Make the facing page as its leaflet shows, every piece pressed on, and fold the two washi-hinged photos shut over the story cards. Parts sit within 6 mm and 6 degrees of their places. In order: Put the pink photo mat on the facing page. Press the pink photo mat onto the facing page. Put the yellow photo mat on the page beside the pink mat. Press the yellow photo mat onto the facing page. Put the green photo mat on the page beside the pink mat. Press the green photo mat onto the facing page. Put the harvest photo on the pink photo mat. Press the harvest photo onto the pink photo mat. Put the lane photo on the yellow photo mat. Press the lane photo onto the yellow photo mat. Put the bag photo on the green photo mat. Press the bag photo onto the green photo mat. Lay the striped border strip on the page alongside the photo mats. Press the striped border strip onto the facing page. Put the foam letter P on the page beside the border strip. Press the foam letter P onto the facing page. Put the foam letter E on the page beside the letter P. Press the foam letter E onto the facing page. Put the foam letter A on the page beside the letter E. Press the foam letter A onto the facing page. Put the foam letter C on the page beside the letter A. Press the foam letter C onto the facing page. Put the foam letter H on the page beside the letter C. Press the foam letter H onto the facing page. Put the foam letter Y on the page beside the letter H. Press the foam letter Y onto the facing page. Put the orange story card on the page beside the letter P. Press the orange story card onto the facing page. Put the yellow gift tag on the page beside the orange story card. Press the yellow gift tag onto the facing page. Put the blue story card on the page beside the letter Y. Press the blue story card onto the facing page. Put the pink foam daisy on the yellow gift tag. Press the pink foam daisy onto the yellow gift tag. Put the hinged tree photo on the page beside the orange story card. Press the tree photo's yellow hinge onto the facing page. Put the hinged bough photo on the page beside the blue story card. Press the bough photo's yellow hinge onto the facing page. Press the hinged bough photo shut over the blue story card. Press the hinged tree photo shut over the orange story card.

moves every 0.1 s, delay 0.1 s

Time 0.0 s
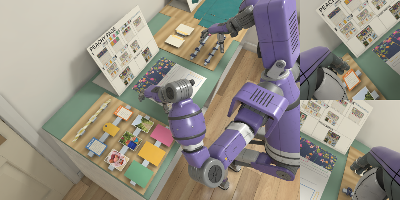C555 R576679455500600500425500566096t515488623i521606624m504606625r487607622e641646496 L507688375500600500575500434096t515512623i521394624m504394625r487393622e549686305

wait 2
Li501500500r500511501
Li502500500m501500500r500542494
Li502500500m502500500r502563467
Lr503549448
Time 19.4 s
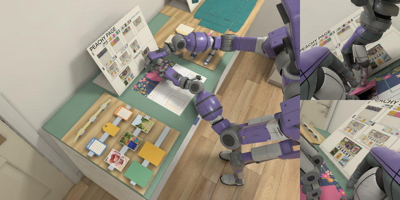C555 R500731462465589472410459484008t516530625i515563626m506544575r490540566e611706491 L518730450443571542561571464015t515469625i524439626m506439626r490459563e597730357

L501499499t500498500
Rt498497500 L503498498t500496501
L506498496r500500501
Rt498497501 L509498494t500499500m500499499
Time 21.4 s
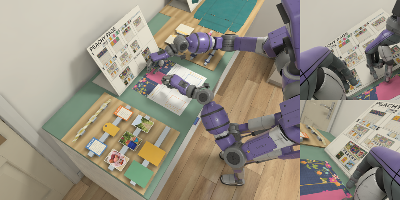C555 R503730457465589472410459483011t514528625i515563626m506544575r490540566e613707492 L523719425442571541561570464020t515471624i524436625m506436625r490459566e597731336

L495494446e506488449
R500500500t501499500 L495495445e508485449
R499495500 L495496446500499500500e510482450
R504492497 L496497446499499500500
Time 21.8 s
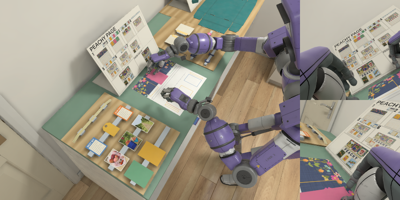C555 R503731457465589472410460483009t515530625i515563626m506544575r490540566e613707492 L521717402442570540561571464020t515471624i524436625m506436625r490459566e599726315

R512495491 L496497446
R514502490 L496497446499500501500
R508508495 L496498446
R502509499 L495499445
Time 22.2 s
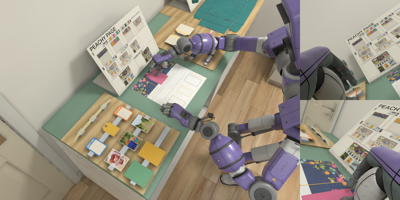C555 R507730454465589472410459483010t515529625i515563626m506544575r490540566e616708493 L520716379441570539560571463020t515471624i524436625m506436625r490459566e606717295

L495499446499499500500
R500500500 L495500445
R500494500t499499500 L496501447
R504492497 L496501446
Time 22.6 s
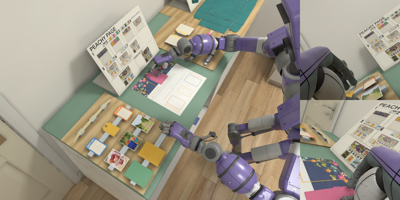C555 R508731454465589472410460483009t516530625i515563626m506544575r490540566e617709493 L518715356440571538560571463020t515471624i524436625m506436625r490459566e615703280

R512494491 L496502445499499501500
R514502490 L496504451
R508509495 L496507461
R501509499 L497506474
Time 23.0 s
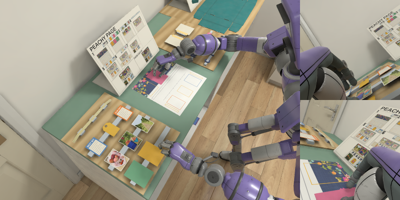C555 R512730451465589472410459483009t515529624i515563626m506544575r490540566e619710494 L516717334439570537560571463020t515471624i524436625m506436625r490459566e623690272

R499506500 L499503489
hold
L499500500
hold
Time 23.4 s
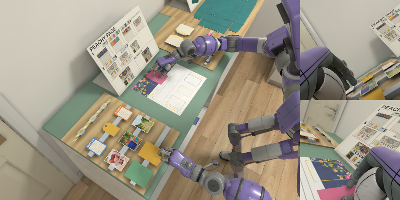C555 R512732451465589472410459483008t515531624i515563626m506544575r490540566e619710494 L516718330440570537560571463020t515471624i524436625m506436625r490459566e624688270

Rt500498501
Rt500497501 L499507500502500499500
L497518499506499497500
R499499500 L496525499509499495500
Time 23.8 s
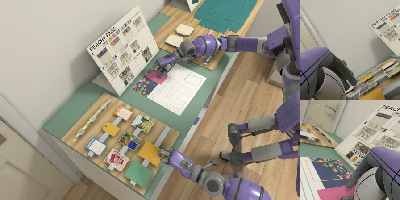C555 R512732451465589472410459483007t515531624i515563626m506544575r490540566e619710494 L516720330440570538561571465020t515471624i524436625m506436625r490459566e624688271

R500494500t500496501 L496525499510500495500
R504492497 L497518500507500497500
R512495492t500500499 L498510501
R514502491 L498505502
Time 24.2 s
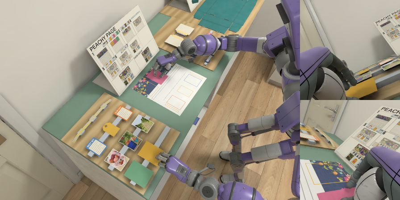C555 R513729450465589472410459483011t515528625i515563626m506544575r490540566e619710495 L514728330444569546565571473020t515471624i524436625m506436625r490459566e623695273

R508508494e506502502 L497502502500500500500
R502509498t500501500 L496501502
L496500502
R500498500 L496499503499500500500t500498500i500501500
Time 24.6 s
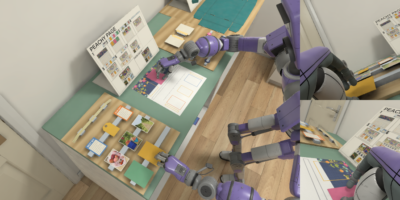C555 R516731448465589472410459483009t515529624i515563626m506544575r490540566e622711495 L513729330444569546565571473020t515471624i524436625m506436625r490459566e621696274

R499490500 L495499504496500501500t501496499i500502499m500501499r500500498
R494482502 L496499504494500503500t501496499i500502499r500500497
R485477505 L498499504492500504500t500499500i500502500m500501500r500501500
R476479508 L498500504492500504500t500498501i500503501m500503501
